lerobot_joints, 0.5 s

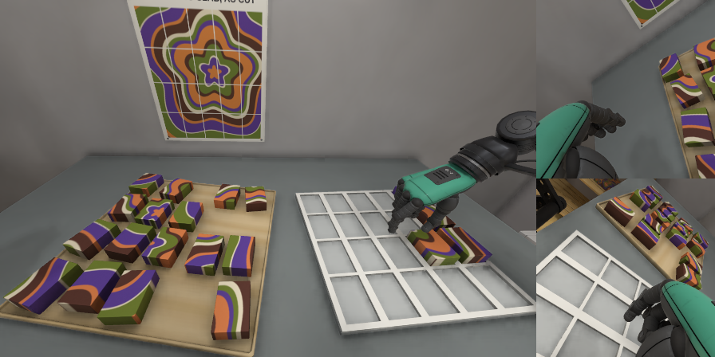R joints 90 92 -71 106 127 -84 -70, 404 -359 89, 0 0 -100, 11 99 0, 38, tips 15 10 124, 15 83 125, 6 43 72, -10 41 62, -21 39 57. L joints 126 92 -81 118 89 -87 26, 443 385 226, 0 0 -100, -100 -1 0, 96, tips 15 12 123, 21 -106 124, 4 -106 125, -13 -107 122, -28 -104 102. Torso joints 186. Base. Head -10 23. Camera 180 -16 389, 81 -16 -56, -17 -98 3
{"right_j1.pos": 89.7, "right_j2.pos": 92.1, "right_j3.pos": -71.2, "right_j4.pos": 105.7, "right_j5.pos": 127.2, "right_j6.pos": -83.8, "right_j7.pos": -69.9, "right_grip.pos": 40, "right_thumb_x.pos": 15.3, "right_thumb_y.pos": 10.0, "right_thumb_z.pos": 124.0, "right_index_x.pos": 15.1, "right_index_y.pos": 82.8, "right_index_z.pos": 125.2, "right_middle_x.pos": 6.2, "right_middle_y.pos": 43.0, "right_middle_z.pos": 72.3, "right_ring_x.pos": -10.3, "right_ring_y.pos": 40.5, "right_ring_z.pos": 61.9, "right_little_x.pos": -21.4, "right_little_y.pos": 39.1, "right_little_z.pos": 56.9, "left_j1.pos": 125.7, "left_j2.pos": 92.1, "left_j3.pos": -80.6, "left_j4.pos": 117.6, "left_j5.pos": 88.7, "left_j6.pos": -87.0, "left_j7.pos": 26.0, "left_grip.pos": 100, "left_thumb_x.pos": 15.1, "left_thumb_y.pos": 12.0, "left_thumb_z.pos": 123.1, "left_index_x.pos": 21.1, "left_index_y.pos": -105.7, "left_index_z.pos": 124.2, "left_middle_x.pos": 4.0, "left_middle_y.pos": -106.2, "left_middle_z.pos": 125.3, "left_ring_x.pos": -12.5, "left_ring_y.pos": -106.9, "left_ring_z.pos": 121.5, "left_little_x.pos": -28.1, "left_little_y.pos": -104.4, "left_little_z.pos": 102.2, "t1.pos": 185.7, "forward.pos": 0.0, "left.pos": 0.0, "turn_left.pos": 0.0, "pan.pos": -10.0, "tilt.pos": 22.9}

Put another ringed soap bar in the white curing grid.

{"right_j1.pos": 97.6, "right_j2.pos": 77.4, "right_j3.pos": -77.6, "right_j4.pos": 118.0, "right_j5.pos": 117.3, "right_j6.pos": -69.2, "right_j7.pos": -41.9, "right_grip.pos": 40, "right_thumb_x.pos": 15.3, "right_thumb_y.pos": 9.5, "right_thumb_z.pos": 124.0, "right_index_x.pos": 15.1, "right_index_y.pos": 83.0, "right_index_z.pos": 125.2, "right_middle_x.pos": 6.2, "right_middle_y.pos": 43.2, "right_middle_z.pos": 73.5, "right_ring_x.pos": -10.3, "right_ring_y.pos": 40.4, "right_ring_z.pos": 65.7, "right_little_x.pos": -21.5, "right_little_y.pos": 39.3, "right_little_z.pos": 59.3, "left_j1.pos": 125.8, "left_j2.pos": 92.1, "left_j3.pos": -80.5, "left_j4.pos": 117.5, "left_j5.pos": 88.7, "left_j6.pos": -87.1, "left_j7.pos": 26.0, "left_grip.pos": 100, "left_thumb_x.pos": 15.1, "left_thumb_y.pos": 12.0, "left_thumb_z.pos": 123.1, "left_index_x.pos": 21.1, "left_index_y.pos": -105.7, "left_index_z.pos": 124.2, "left_middle_x.pos": 4.0, "left_middle_y.pos": -106.2, "left_middle_z.pos": 125.3, "left_ring_x.pos": -12.5, "left_ring_y.pos": -106.9, "left_ring_z.pos": 121.5, "left_little_x.pos": -28.1, "left_little_y.pos": -104.4, "left_little_z.pos": 102.2, "t1.pos": 185.0, "forward.pos": 0.1, "left.pos": -0.1, "turn_left.pos": 0.0, "pan.pos": -10.0, "tilt.pos": 22.9}
